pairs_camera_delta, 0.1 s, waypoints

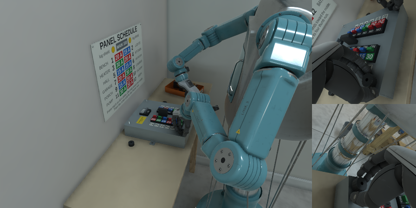R 180 8 1065, 3 86 51, 64 37 -67, 32, tips 15 23 124, 24 70 125, 6 71 125. L 107 112 894, 3 86 51, 47 44 -76, 32, tips 15 -23 125, 24 -70 126, 7 -69 125. Base. Camera 631, -3 -86 -51

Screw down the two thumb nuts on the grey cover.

R: position x=-5 y=-7 z=+1 rotation rx=-0.1 ry=-0.4 rz=-0.2 grip=-1 thumb thumb_x=+0 thumb_y=+0 thumb_z=+0 index index_x=+0 index_y=+0 index_z=+0 middle middle_x=+0 middle_y=+0 middle_z=+0 | L: position x=+4 y=-3 z=-7 rotation rx=+0.0 ry=-0.4 rz=-0.3 grip=+1 thumb thumb_x=-1 thumb_y=+0 thumb_z=+0 index index_x=+0 index_y=+0 index_z=+0 middle middle_x=+0 middle_y=+1 middle_z=+0 | base forward=+0 left=+0 turn_left=+0.0
